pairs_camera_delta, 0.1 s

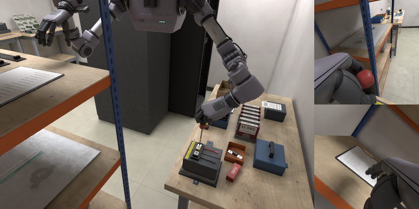R -409 -254 820, -12 95 30, -32 25 -91, 96, tips 15 -12 123, 26 105 124, 5 106 125, -16 106 122, -40 102 103. L 197 57 832, -12 56 82, 96 -15 24, 24, tips 15 -27 124, 22 -66 125, 5 -65 124, -12 -43 56, -28 -41 51. Base. Camera 755, 0 -85 -52

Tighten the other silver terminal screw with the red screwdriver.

R: position x=+1 y=+0 z=+0 | L: position x=+3 y=-6 z=-3 rotation rx=-0.2 ry=-20.7 rz=-13.0 grip=-15 thumb thumb_x=+4 thumb_y=-36 thumb_z=-15 index index_x=-1 index_y=+19 index_z=-7 middle middle_x=+0 middle_y=+17 middle_z=-7 ring ring_x=+0 ring_y=+0 ring_z=+0 little little_x=+0 little_y=+0 little_z=+0 | base forward=+0 left=+0 turn_left=+0.0
